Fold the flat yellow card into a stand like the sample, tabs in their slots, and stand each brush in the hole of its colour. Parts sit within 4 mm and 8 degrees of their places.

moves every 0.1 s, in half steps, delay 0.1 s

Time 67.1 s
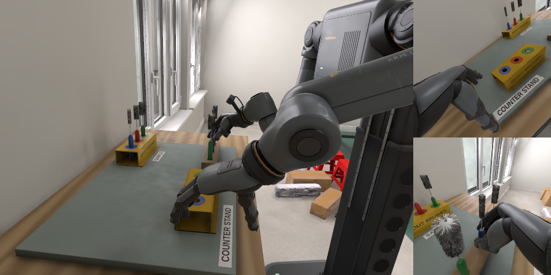C519 R508573467441581501491492599016t517529623i525561625m506561625r487540567e595556507 L507568346499599517595506470096t517513622i530390622m506394626r481385618e610483323

Rt500504500i499494500m500495500
Rt500499500i499494500m500500499
Rt500505499i500498499m500498499r500500499
Rt501513496i500496497m500495497r500500497
Rt502518495i500495497m500492497
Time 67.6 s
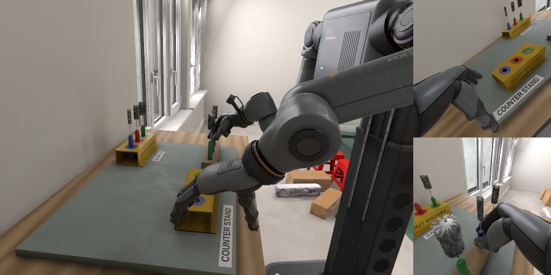C519 R508573467441581501491492599011t517529624i524555625m506558625r487540567e595556507 L507568346499599517595506470096t517513622i530390622m506394626r481385618e610483323

Rt501513496m500494497r500500497
Rm500493497r500500497
Rt501512496r500500497
R500498500t501513496i499494498r500500497
R500488500
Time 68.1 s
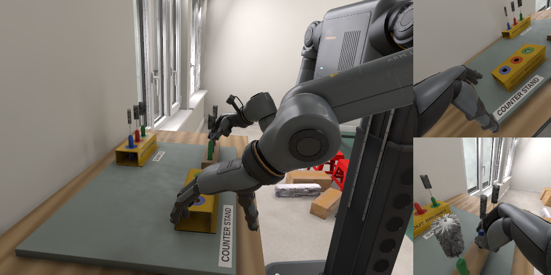C519 R508573467441581501491492599008t517532623i524556624m506558624r487540562e595556507 L507568346499599517595506470096t517513622i530390622m506394626r481385618e610483323

R500474500i499493498m500492497r500500497
R500460500t501514496
R503454500r500501497
R515464495t501515495
R529480491
